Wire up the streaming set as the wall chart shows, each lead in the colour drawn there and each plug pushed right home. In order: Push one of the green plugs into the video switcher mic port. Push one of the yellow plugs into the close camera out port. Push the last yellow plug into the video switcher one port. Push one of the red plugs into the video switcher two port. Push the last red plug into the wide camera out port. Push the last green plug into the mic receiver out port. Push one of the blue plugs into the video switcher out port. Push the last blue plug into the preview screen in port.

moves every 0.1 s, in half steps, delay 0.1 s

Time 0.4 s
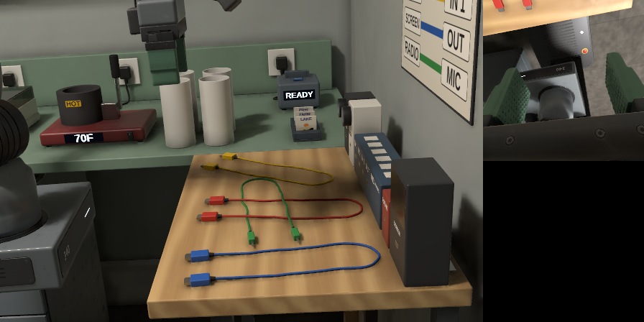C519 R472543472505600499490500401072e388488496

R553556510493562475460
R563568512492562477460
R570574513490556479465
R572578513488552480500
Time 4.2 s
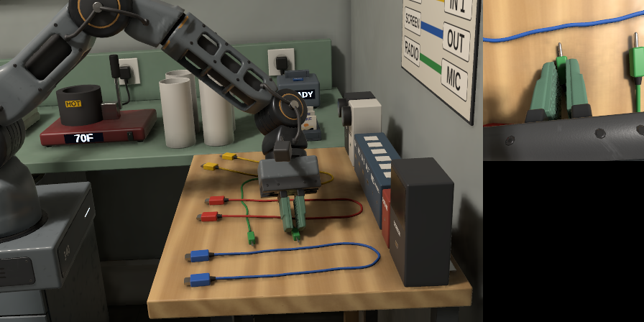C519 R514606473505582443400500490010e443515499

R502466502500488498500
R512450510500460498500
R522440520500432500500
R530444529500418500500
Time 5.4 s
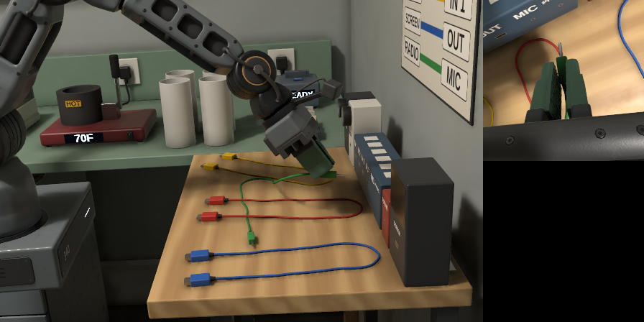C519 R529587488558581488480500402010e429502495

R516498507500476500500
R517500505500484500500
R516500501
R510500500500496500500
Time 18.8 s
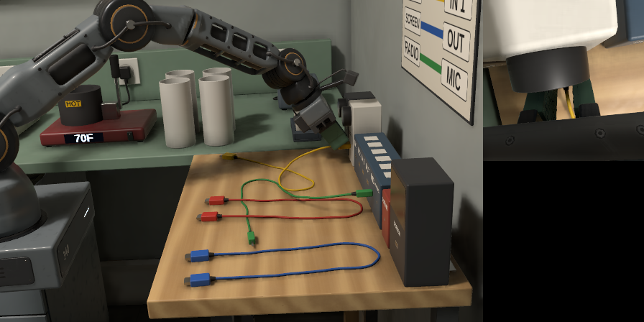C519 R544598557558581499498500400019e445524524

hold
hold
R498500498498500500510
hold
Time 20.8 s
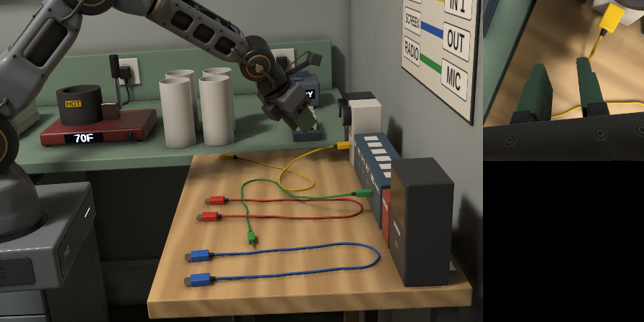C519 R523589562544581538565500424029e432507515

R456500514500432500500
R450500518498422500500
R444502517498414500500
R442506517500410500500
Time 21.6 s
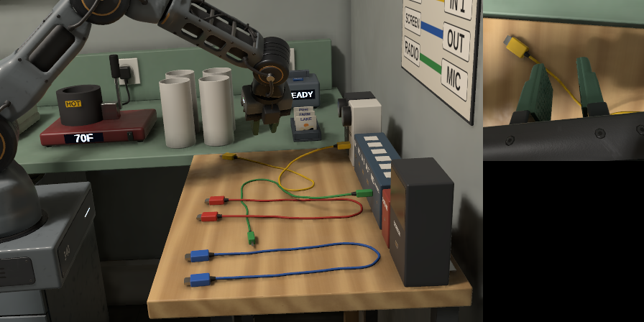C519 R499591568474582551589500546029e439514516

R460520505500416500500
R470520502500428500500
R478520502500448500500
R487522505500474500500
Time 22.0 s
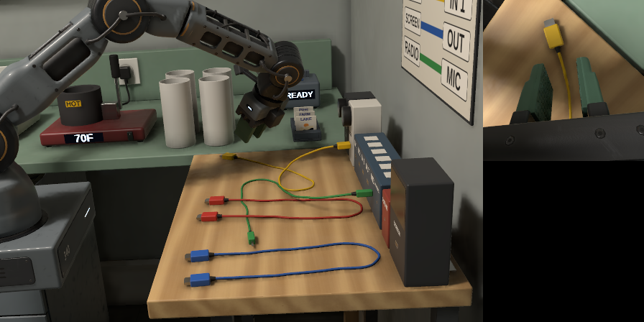C519 R493595569454582534559500580029e444522521

R493516503500490500500
hold
hold
hold
R487506507
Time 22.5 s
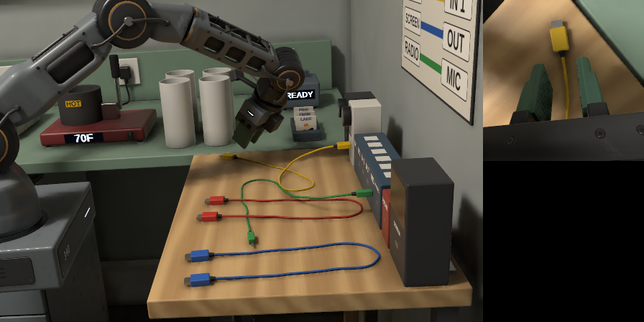C519 R492597569453582532556500583029e445523522

R474516513500498500500
R469530518
R470542516
R479536510
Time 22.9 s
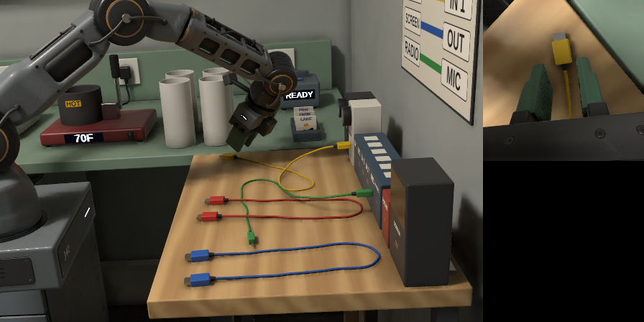C519 R486604572452582532555500584029e443523524

R491524506
R496512503
R498504500
hold
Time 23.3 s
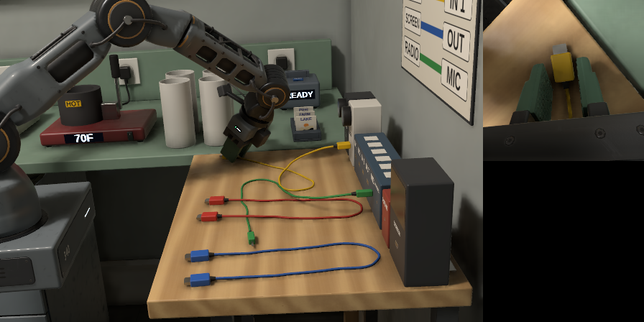C519 R485606573452582532555500584028e443523525

hold
R498502500
R498500502500500500472
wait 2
R498500500
hold
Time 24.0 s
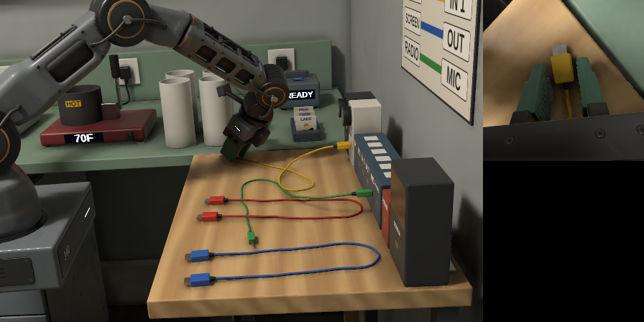C519 R485606573452582532555500584020e443523525

hold
R500496500
R502482500500502502500
R504466497500510500500
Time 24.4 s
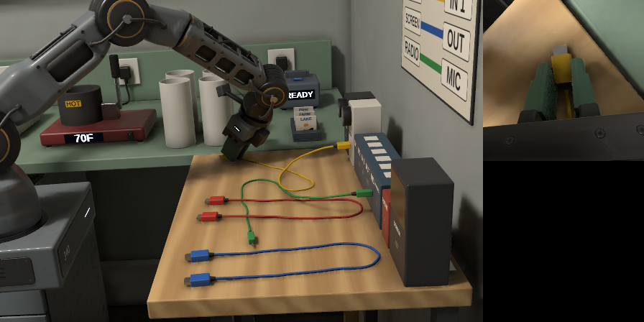C519 R485605573452582532555500583019e443522525

R515456491500538500500
R526452485500566500500
R538456475500582500500
R547464467500588500500
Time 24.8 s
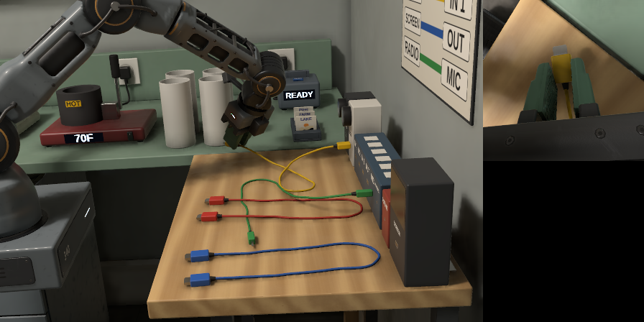C519 R489596571466582546581500559019e437512518

R556472461500588500500
R559478454500588500500
R562482450500590500500
R564484449500588500500
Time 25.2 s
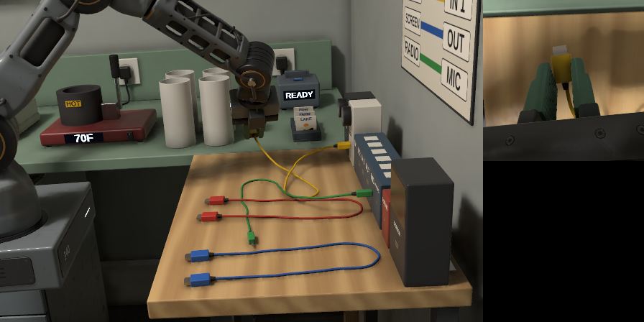C519 R503590560508582557599500486019e430505511

R564486449500586500500
R563490447500584500500
R558492452500578500500
R551494458500570498500
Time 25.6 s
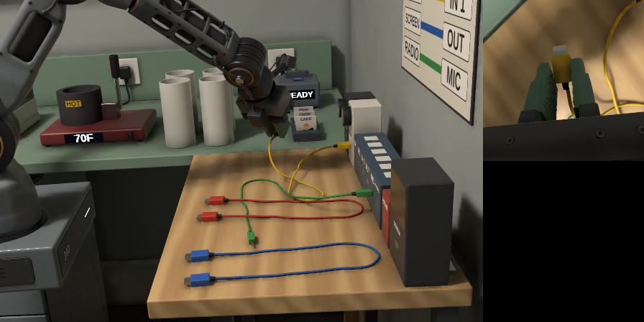C519 R516588549540582542572501430019e428502509

R542496466500560498500
R534496473500550500500
R530498478498544500500
R528498478498542500500
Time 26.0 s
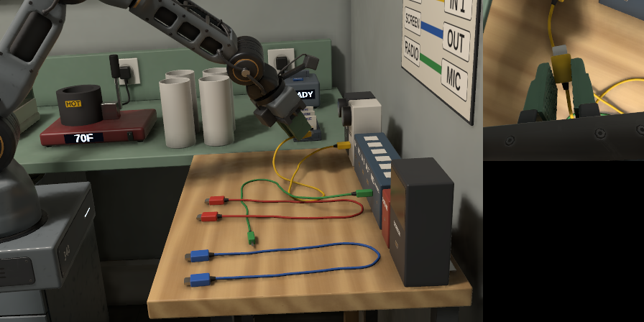C519 R524587543552581525542500409019e428503510

R527500481500542500500
R525500481500542500500
R523500483500540500500
R522500486500536500500
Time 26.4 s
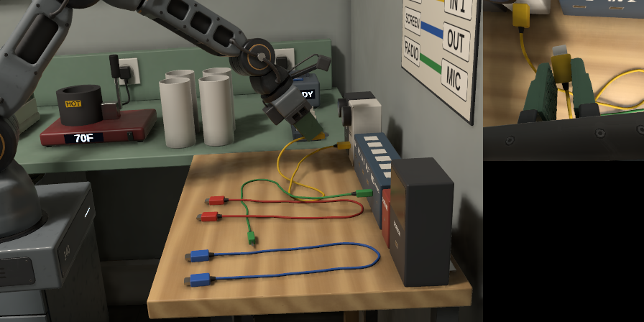C519 R530587539558582505509500400019e431506512

R523500492500524500500
R520500496500510500500
R512500498
hold
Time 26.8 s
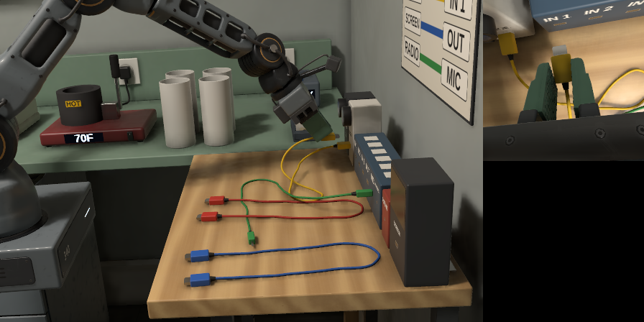C519 R534587538558582499498500400019e434508513

hold
R504514499
R508530500
R514542501500502498500
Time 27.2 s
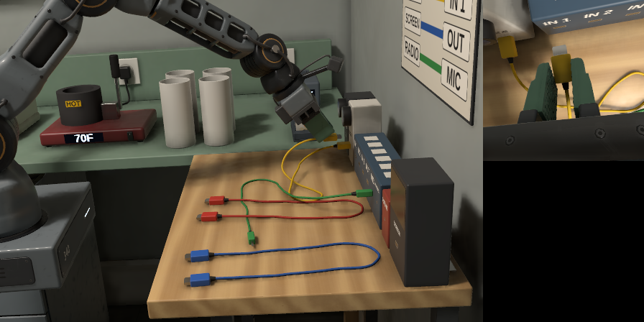C519 R535590538558582499498500400019e436510514

R516544501
R519534503
R520522500
R518512499
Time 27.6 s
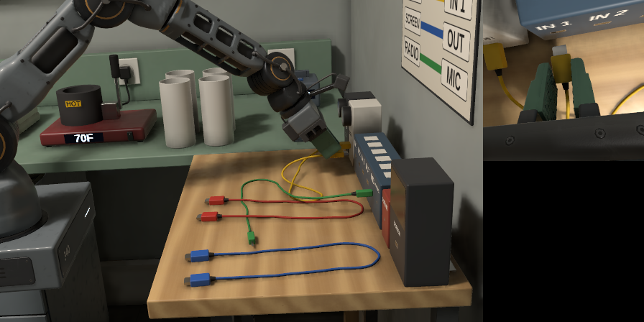C519 R539598538558581498497500400019e441515515

R516504499
R514498499
R514500499
R516500499
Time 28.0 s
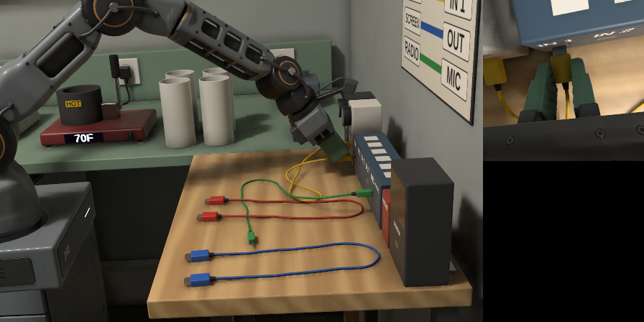C519 R542598538558581498497499400019e443518515

R520500500
R524500499
R526500499
hold
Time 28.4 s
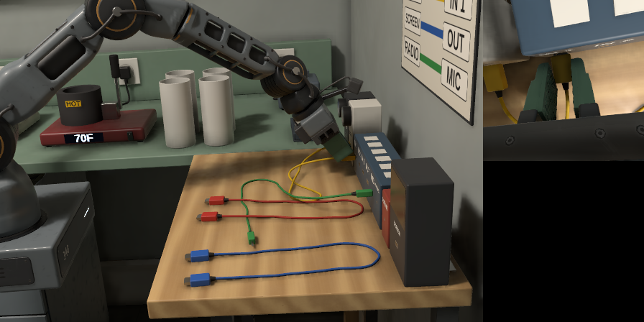C519 R544598538557582498497499400019e444519515

R520502500
hold
hold
R508502500
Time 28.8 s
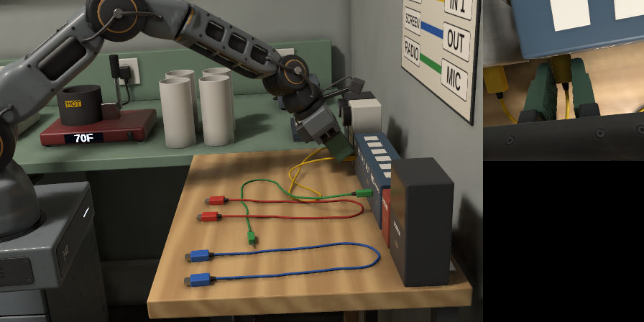C519 R544598538556583498497499400019e444520515

R498502500
R496502501
hold
hold
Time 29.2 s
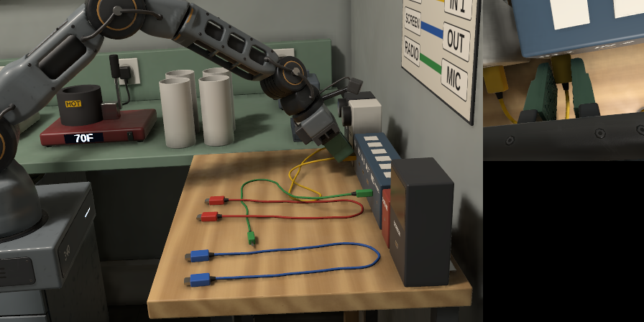C519 R544598538559581498497500400019e443518515

R498500498500500500510
hold
hold
hold
hold
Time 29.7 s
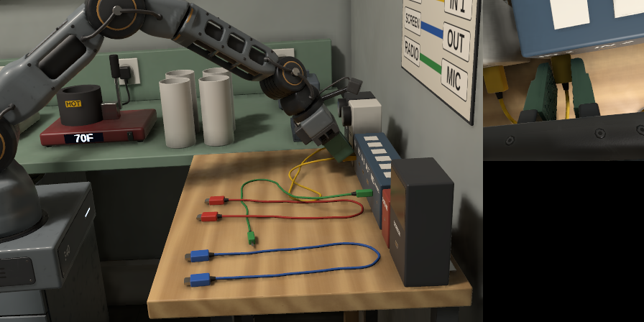C519 R544598538559581498497500400019e443518515

hold
hold
hold
hold
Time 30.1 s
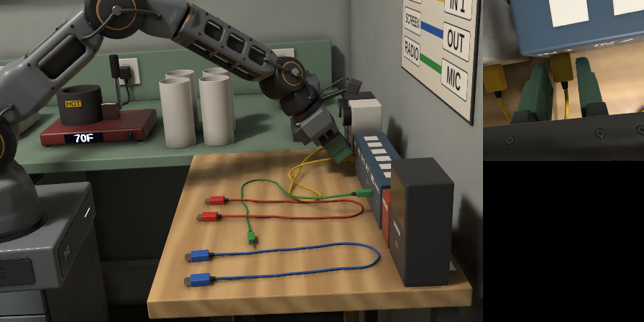C519 R543598538559581498497500400029e443518515

hold
R494492499
R484480499
R470470493500492500500
R458470483500478500500
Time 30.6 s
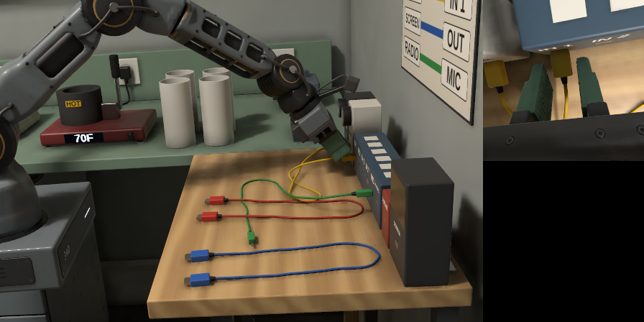C519 R541595538559581499498500400029e440514514

R457476478500468502505
R465484478500466502500
R474490481500466500500
R476492482500466500500
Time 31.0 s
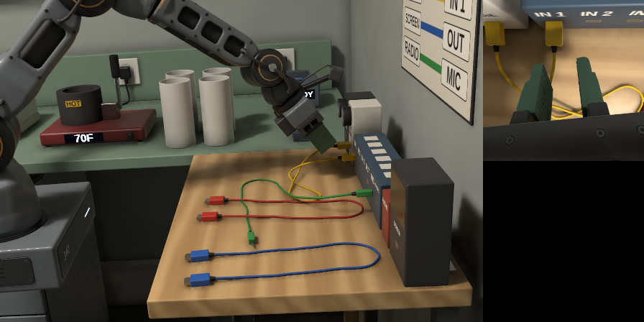C519 R532591533557581512521500402029e433506508

R476494482500464500500
R474496481500462500500
R469496475498456500500
R461494469498448500500
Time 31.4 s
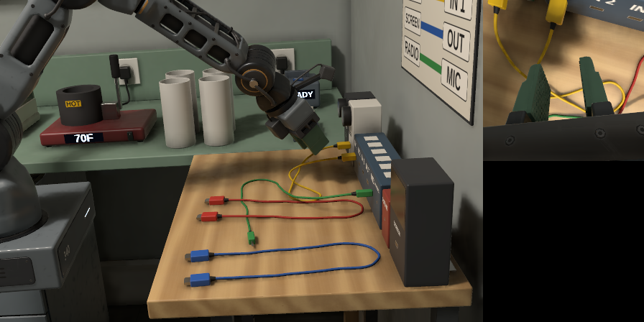C519 R527590529551581527547500412034e430503503

R454494460500434500500
R444496454500422500500
R441500446500416500500
R436504441500410500500
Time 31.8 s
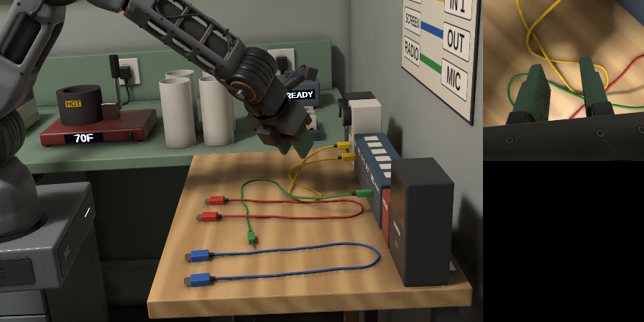C519 R514588518528581551588500453034e429502495

R436506439498406500500
R436508439498406500500
R437510439498408502500
R440514440498408502500
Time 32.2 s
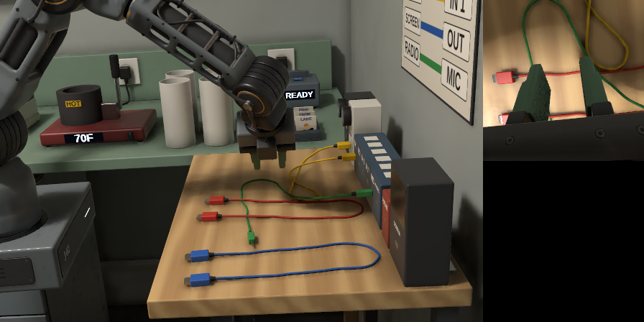C519 R502589506494581558599499512034e434507488

R443516444498406500500
R450518448498406500500
R459520455496412501500
R467522467496424501500
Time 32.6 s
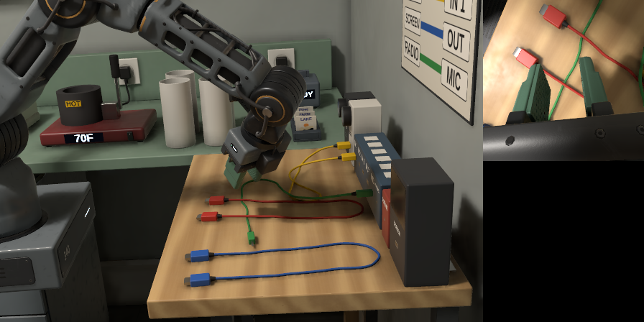C519 R490593494458581540569499573034e439511487

R478520480498446500500
R486520490498472500500
R491516496498488500500
hold
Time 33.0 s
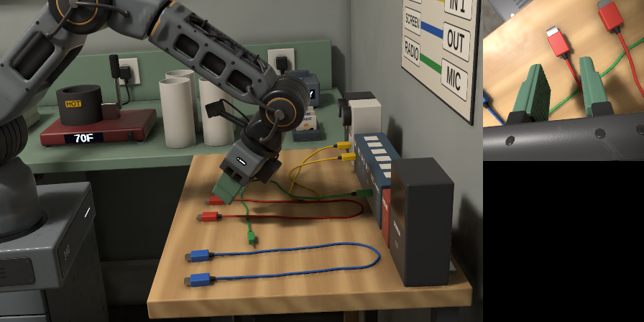C519 R486597491447582523540500592034e440513488

hold
hold
R487508507
R474516513
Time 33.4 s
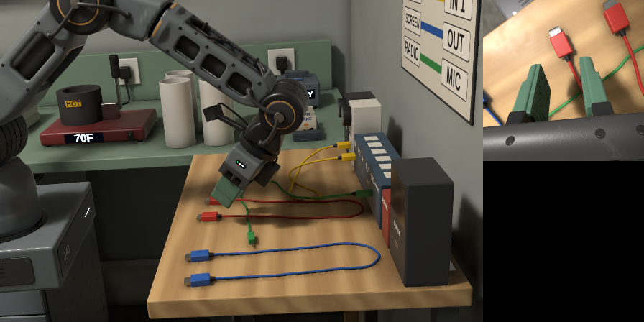C519 R485598491447582523540500592034e440512489

R468530516
R470542514
R479538508
R491524504
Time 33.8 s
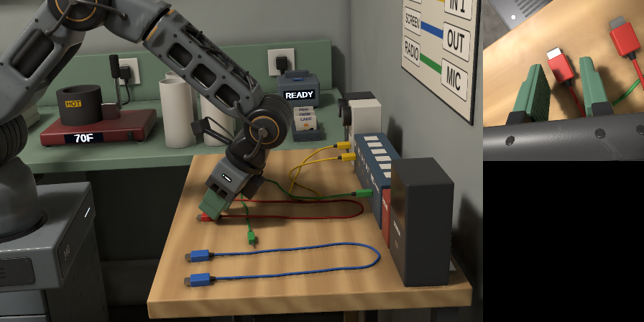C519 R479605494447582523540500592034e439512490

R496512501
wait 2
R500502500
R502500500502500500467
hold
